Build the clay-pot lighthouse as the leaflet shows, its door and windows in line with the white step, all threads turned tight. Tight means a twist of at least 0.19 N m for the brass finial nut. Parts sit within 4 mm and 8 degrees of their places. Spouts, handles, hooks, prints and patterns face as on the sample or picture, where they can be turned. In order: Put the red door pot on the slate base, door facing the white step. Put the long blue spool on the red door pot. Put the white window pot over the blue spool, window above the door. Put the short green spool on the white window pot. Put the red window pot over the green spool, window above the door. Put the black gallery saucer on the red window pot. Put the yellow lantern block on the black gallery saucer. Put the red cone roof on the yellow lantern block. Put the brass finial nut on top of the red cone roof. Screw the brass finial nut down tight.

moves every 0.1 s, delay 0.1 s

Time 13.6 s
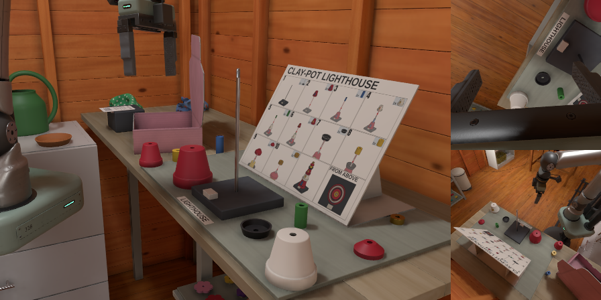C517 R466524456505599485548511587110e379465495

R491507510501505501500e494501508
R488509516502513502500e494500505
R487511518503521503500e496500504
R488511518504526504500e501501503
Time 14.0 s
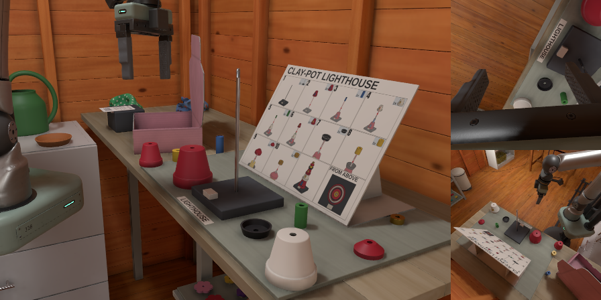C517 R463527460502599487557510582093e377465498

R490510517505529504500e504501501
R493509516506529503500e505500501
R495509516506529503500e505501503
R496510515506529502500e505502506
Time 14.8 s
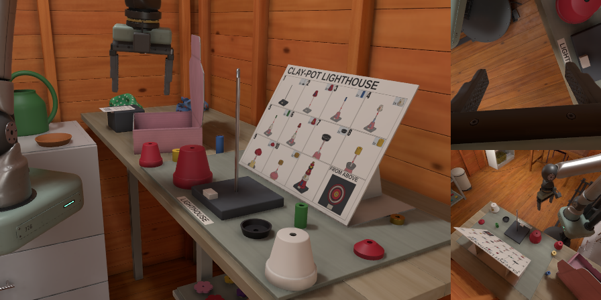C517 R457536475492599509599508510093e379467504

R505510515506529498500e503506519
R507510514506529498500e502507521
R509509514506529497500e502508523
R510509513505529496500e501509525
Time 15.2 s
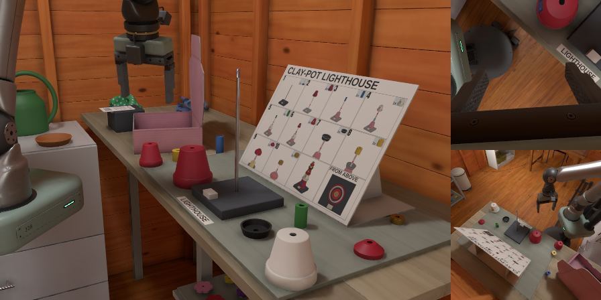C517 R460540481501598520594507465093e381470512

R510509513505529496500e499511528
R510508512504529495500e498514531
R509508512503529495500e499520539
R508508513503529494500e499525543
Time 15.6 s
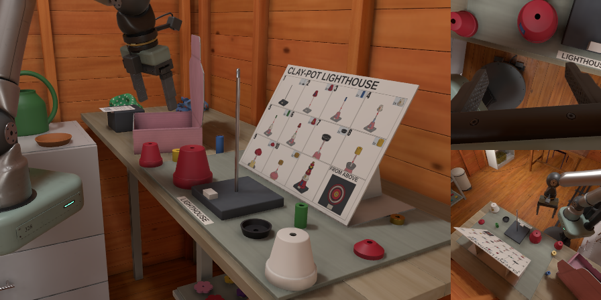C517 R464544487518596523569505428093e381475525

R508509513502529494500e497528543
R507508514502529494500e503542552
R507508514501529494500e512560562
R507508514500529494500e515571559
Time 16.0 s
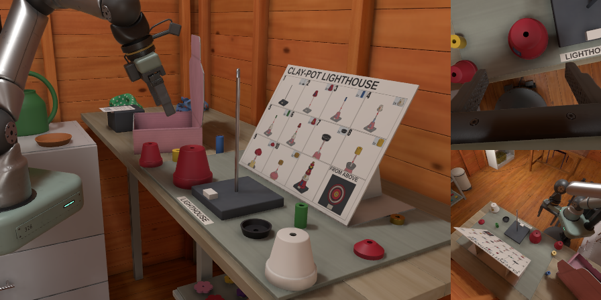C517 R467548492533593516535504407093e381489546

R506508513500528494500e512574550
R504507512499525494500e507568537
R503506511499522495500e505559526
R502504508499516497500e503540515
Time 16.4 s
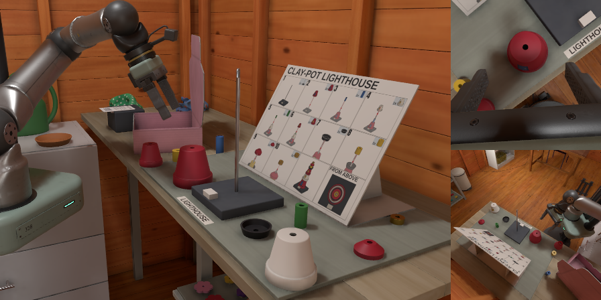C517 R470551499547588496488502401093e386521568

R502503504499509498500e500521507
R501501501500504499500
R500501501
hold
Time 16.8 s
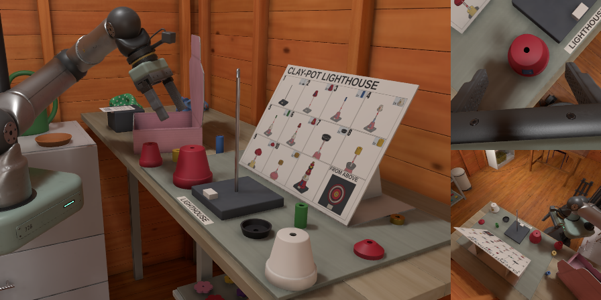C517 R471553501548587487471502404093e387532573

hold
R500506500499501499500e503516504
R500511501498503498500e503524505
R500508501499502498500e499515504
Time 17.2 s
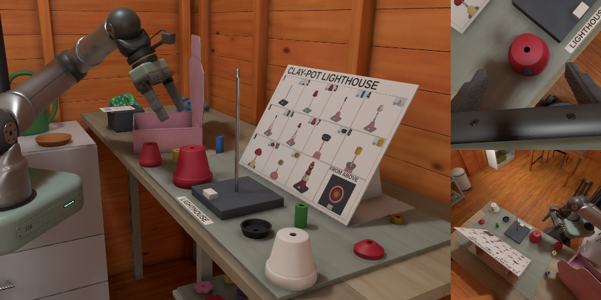C517 R471554501549586487470502404093e387535574

hold
hold
hold
hold
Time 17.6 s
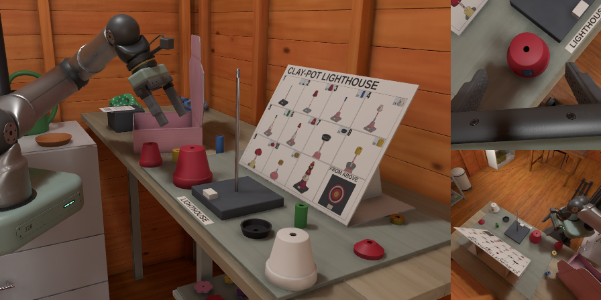C517 R471556502550585485469502405093e387539574

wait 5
R500501499500501500500
R500501498501502501500e499496500
R500501497501503502500e500492498
R501501496502504502500e500490498
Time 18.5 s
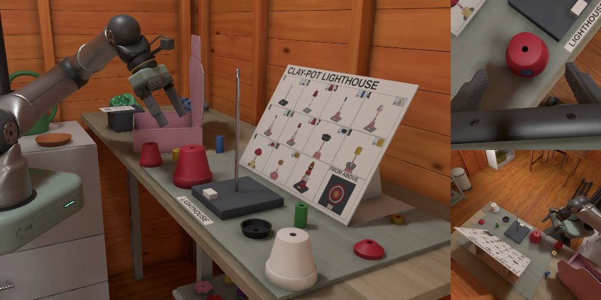C517 R471556501549586485467502406093e387538574

R501501495502506502500e500488497
R500501494502507502500e499485496
R500501494503507502500e499482495
R500502493503508503500e499479493
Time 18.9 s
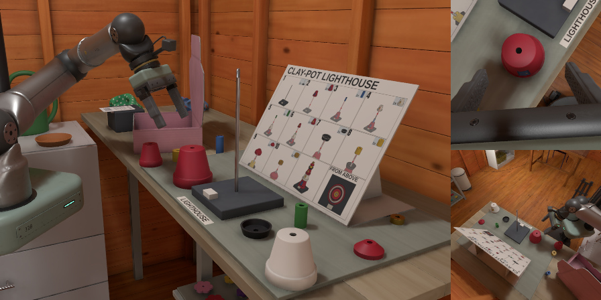C517 R471557499545588483458504409093e387533573

R501502491502510504500e499477492
R502501492502510503500e499476490
R502501491503510503500e499474489
R502501491503511503500e499471487
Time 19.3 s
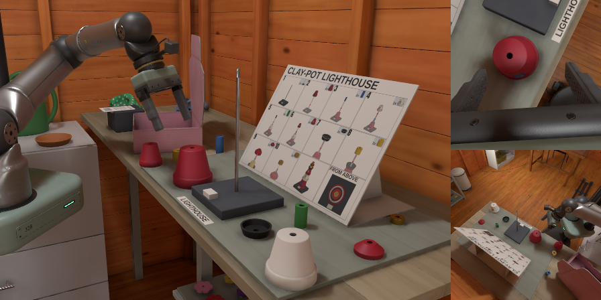C517 R472557495537591481445505417093e386523569

R503500491502511503500e498469485
R504499493502510502500e497469482
R504498493502509501500e496468480
R503497492502508501500e495466477
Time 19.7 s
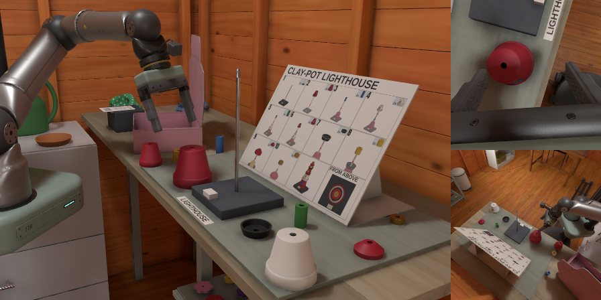C517 R473557491530593479432506427093e386509562

R502497492503507501500e494466474
R500497491503505500500e492466471
R499497491503503500500e491466469
R498498491503502501500e491467466
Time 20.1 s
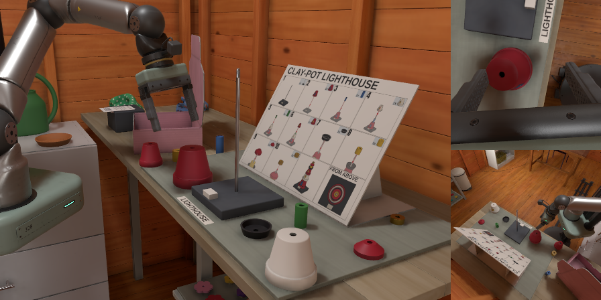C517 R474556488528594480426508434093e383494551

R499499491503501501500e491468462
R500500492503501500500e492470460
R502501492504500499500e493472457
R504501493504499498500e494474454
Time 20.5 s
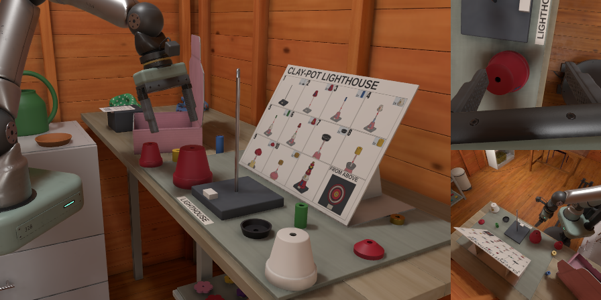C517 R473556484527595485424511436093e379480534

R505499492501498498500e493477452
R503496489496496497500e489481455
R501492488492494497500e486487466
R498492491490495498500e486492477
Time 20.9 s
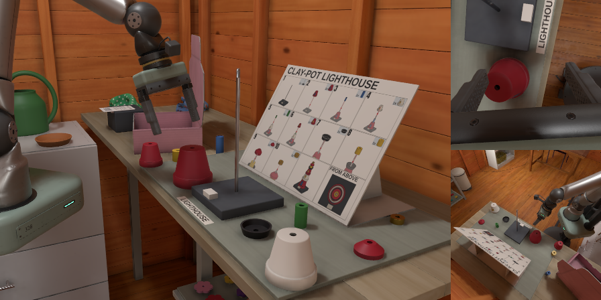C517 R475555479531594484428513432093e376469513

R496495498492497498500e486496485
R494498503494497498500e487497487
R494500505495498498500e489497486
R495502506496498499500e492497486
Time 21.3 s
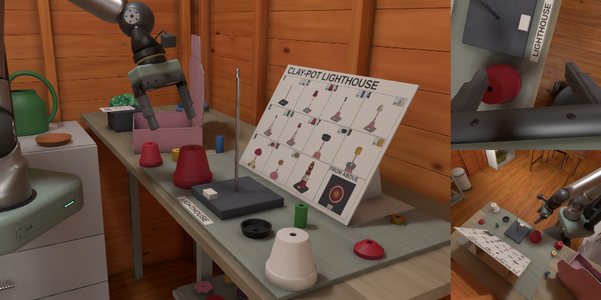C517 R473553478535591476432507427093e370467505

R497503506496497499500e495497486
R498503507496497498500e496497486
R498504507496497498500e497498487
R499505508497497498500e499498487
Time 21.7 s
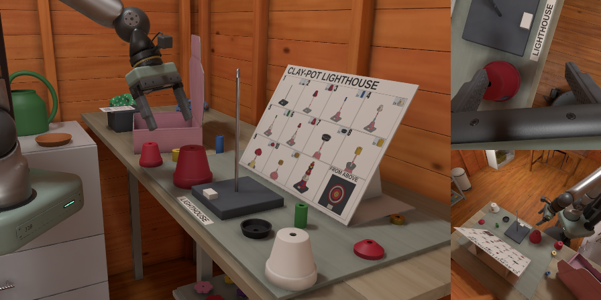C517 R472554482538588472435504424093e367465498

R500505508497497498500e501498488
R500506509497496498500e502499489
R501506510497496498500e503499490
R501506510498496498500e504499491
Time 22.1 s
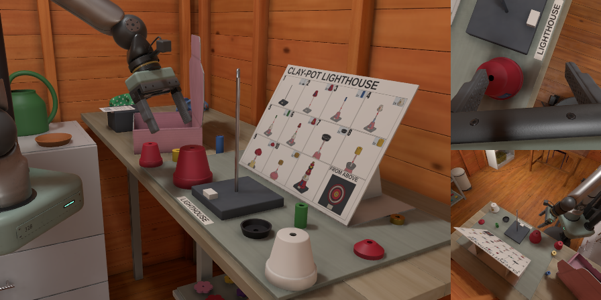C517 R472557486543585470440502420093e367465493

R501507511498495498500e505499492
R502507511498495498500e505500493
R502507511498496498500e506500494
R501507511498496498500e506500495
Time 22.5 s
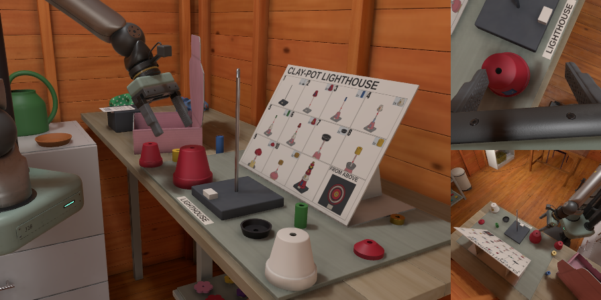C517 R473560491548583470446501416093e369464489

R501506511499496498500e505500496
R501505510499496499500e505500497
R500506510499496499500e505500498
R500506510499496499500e505500498
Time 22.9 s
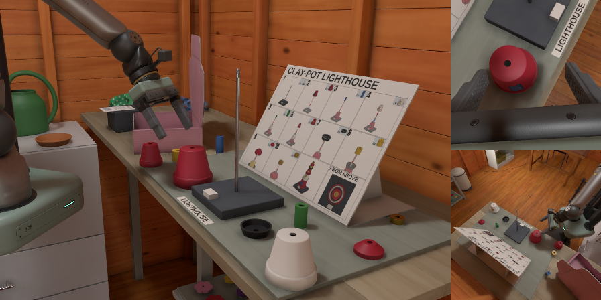C517 R473562495551581471451500413093e372464487

R500505509499496499500
R500504508499497499500
R500504507499498499500
R500503506500498499500
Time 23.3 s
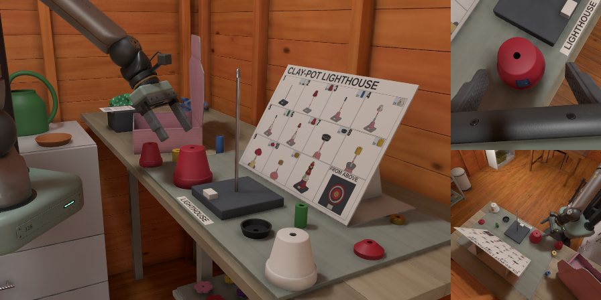C517 R473564499554580473455500411093e373464487

R500503505500498499500
R500502504
R500502503500499500500
R500501501500499500500
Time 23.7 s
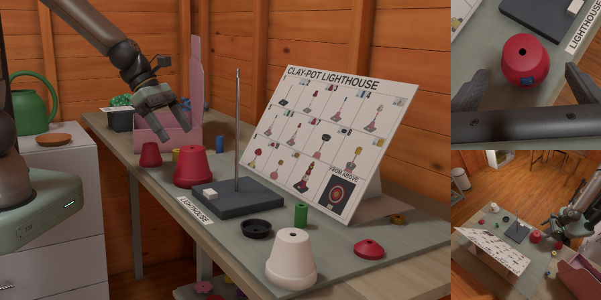C517 R473566501555579474457500410093e375464487

hold
R500500500
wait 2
R503503498
R507508496
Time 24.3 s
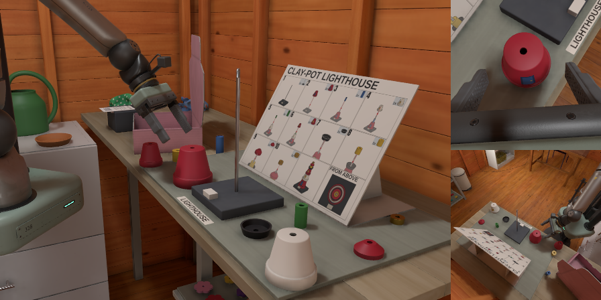C517 R473566501556579474458500409093e375464487

R514516493
R519521491
R519520491e530505500
R515516493e524504501
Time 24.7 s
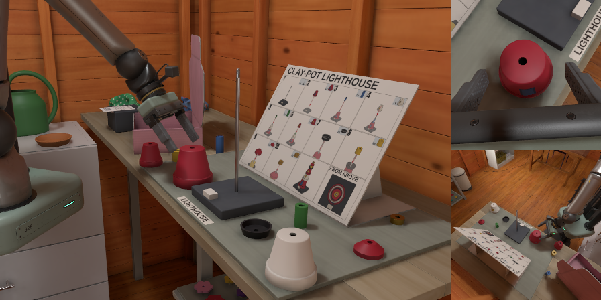C517 R479572498555579474458500409093e385465486

R510511496
R506507495
R502503499
hold
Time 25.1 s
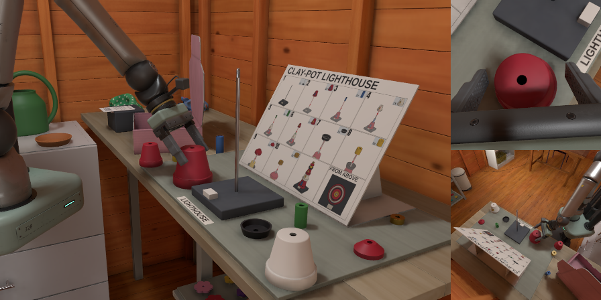C517 R483578496555579474458500409093e393467486

R500500500
R500500500499500500460
R500500500499500500460
R500500500500500500460
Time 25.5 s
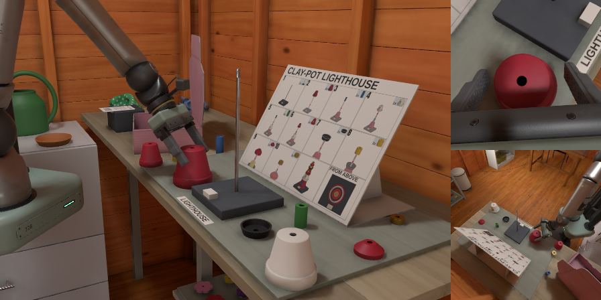C517 R484578496556579474458500409075e393467486

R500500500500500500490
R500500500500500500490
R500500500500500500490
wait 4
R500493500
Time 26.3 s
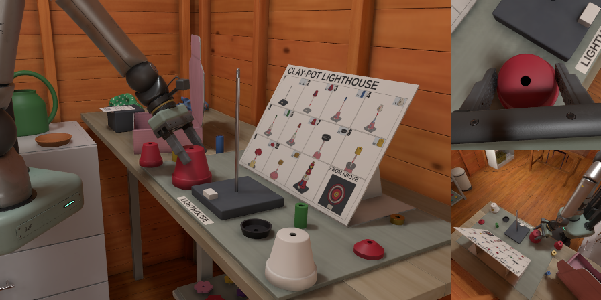C517 R484578496556579474458499409069e393467486

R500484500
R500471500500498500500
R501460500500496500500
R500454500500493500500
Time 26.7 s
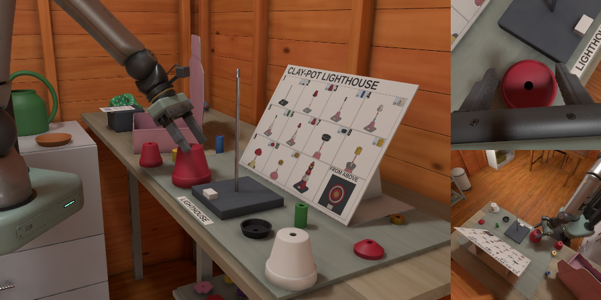C517 R484568496556579475460499408069e387466486

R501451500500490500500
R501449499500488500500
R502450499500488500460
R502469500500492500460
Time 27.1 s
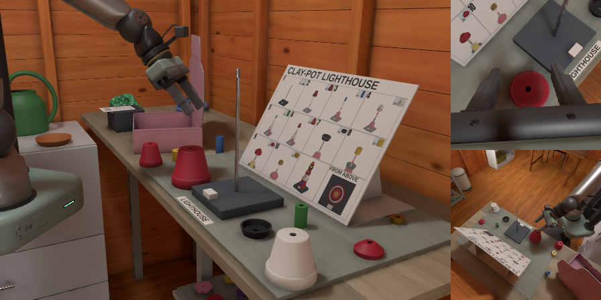C517 R484546496560579484474500403059e370464486

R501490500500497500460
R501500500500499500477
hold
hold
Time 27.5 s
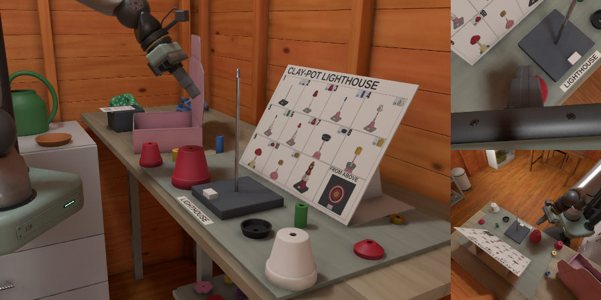C517 R485541496560579487480500402000e366464486

R497505503500501500540
R492511506500504500540
R486518510500511500540
R482525513500518500540
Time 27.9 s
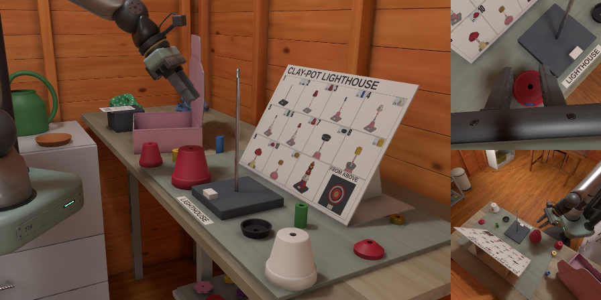C517 R483543497560579486477500403030e366464486

R479530516500521500540
R479531515500523500523
R486529509500521500500
R495526503500516500500
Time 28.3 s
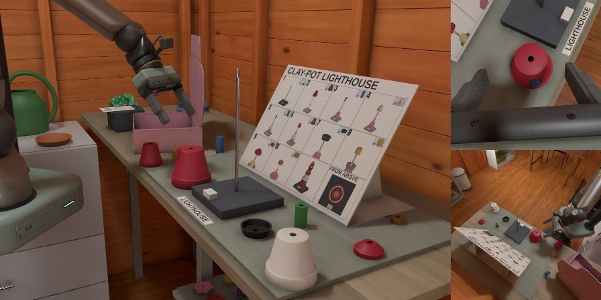C517 R474556503553579468448500414092e373464488

R501520498501510500500
R504514496501505500500
R503508497
R501503499500501500500
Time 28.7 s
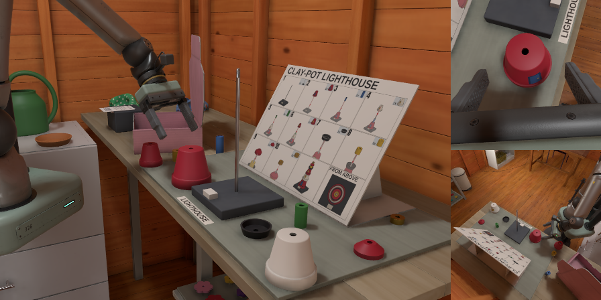C517 R474565503547579460434500425092e385465487

hold
hold
R502503497
R506508494
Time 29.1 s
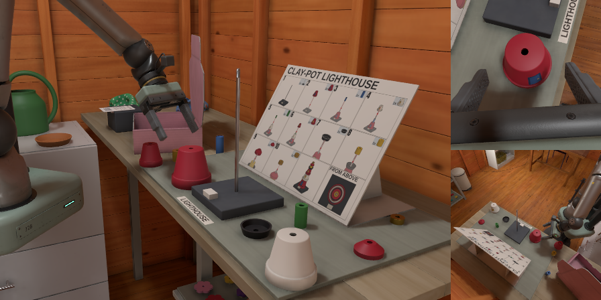C517 R474566503547579459434500425092e386465487

R511516489
R515521485
R515521485
R512517488
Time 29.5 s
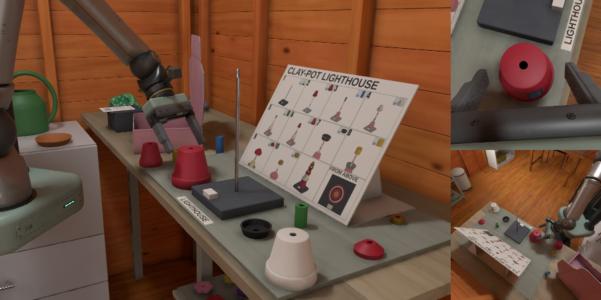C517 R479573497546579459434500425092e393467486

R508512493
R505507496
R502503498
hold
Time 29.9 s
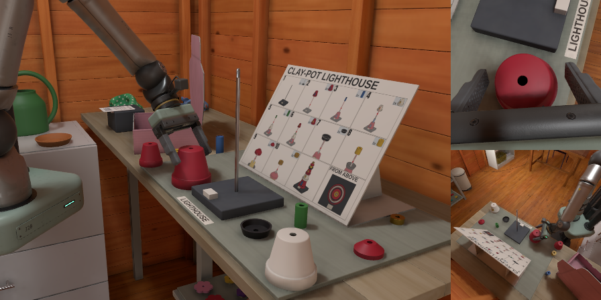C517 R483578494546579459434500425092e399469485

hold
R500500500500500500460
R500500500500500500460
R500500500500500500460
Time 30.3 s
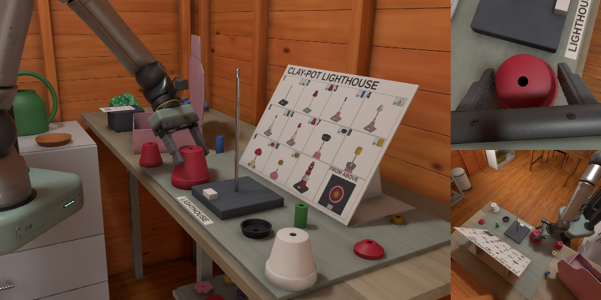C517 R483578494546579459434500425074e399469485

R500500500500500500490
R500500500500500501490
R500500500500500501490
hold
hold
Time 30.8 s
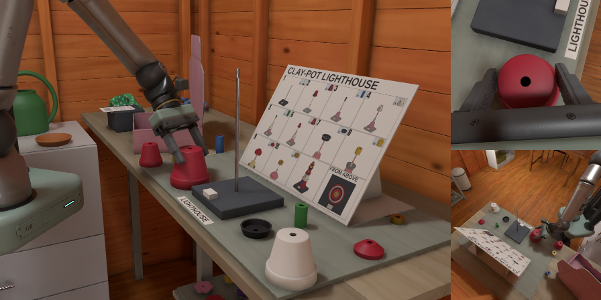C517 R483578494546579460434500425068e399469485

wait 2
R500493500
R500483500
R502469498500498500500
R505458496500495500500
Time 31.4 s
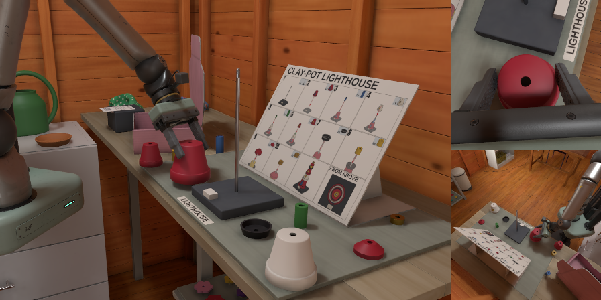C517 R483573494546579460434500424068e397468485

R506451495500492499500
R507449494500489499500
R508448493500487500500
R509449493500486500500
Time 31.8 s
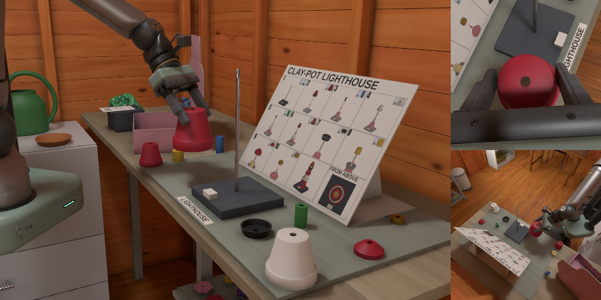C517 R486551492552579467446501416068e380465486

R509449492499485500500
R509449491499485500500
R510449491500486500500
R510450490500486500500
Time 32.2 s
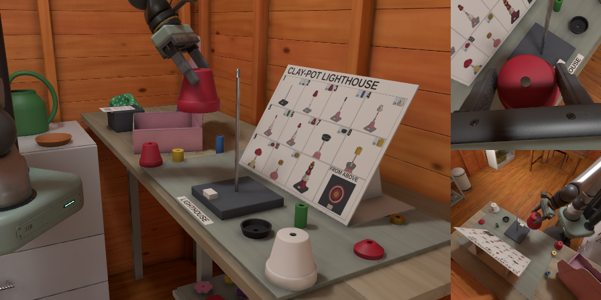C517 R490528488558579479466500406068e369464487

R512451488499486500500
R514453486499486500500
R519462483500487500500
R523472480500488499500
